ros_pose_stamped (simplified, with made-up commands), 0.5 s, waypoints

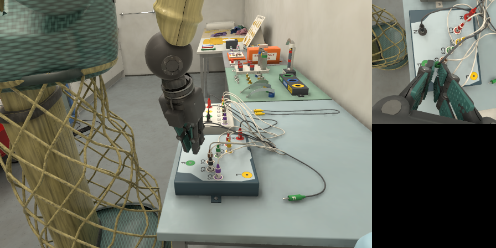R 366 -373 122, 19 26 -95, 81 -59 0, 11. Base. Camera 290 -896 424, 11 90 -43, 99 -15 -7
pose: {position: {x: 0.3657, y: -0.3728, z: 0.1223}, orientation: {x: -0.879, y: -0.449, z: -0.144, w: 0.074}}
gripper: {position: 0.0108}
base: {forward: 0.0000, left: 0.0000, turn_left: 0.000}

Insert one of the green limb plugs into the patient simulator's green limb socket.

pose: {position: {x: 0.3448, y: -0.3648, z: 0.0960}, orientation: {x: -0.869, y: -0.462, z: -0.158, w: 0.085}}
gripper: {position: 0.0002}
base: {forward: 0.0003, left: 0.0000, turn_left: 0.000}
